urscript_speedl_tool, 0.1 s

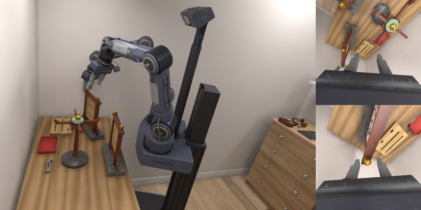R -360 540 1346, -19 98 8, -47 -2 -88, 45. L -250 395 1075, -28 95 12, -60 -8 -80, 45. Base. Camera 817, 8 39 92, 98 -20 0

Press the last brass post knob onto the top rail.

speedl(in_tool([-0.002, 0.011, -0.121, -0.03, -0.04, 0.01]), a=5) # right
rq_move(150) # right
speedl(in_tool([0.000, 0.000, 0.000, 0.00, 0.00, 0.00]), a=5) # left
rq_move(150) # left
set_base([0.000, 0.000, 0.00])
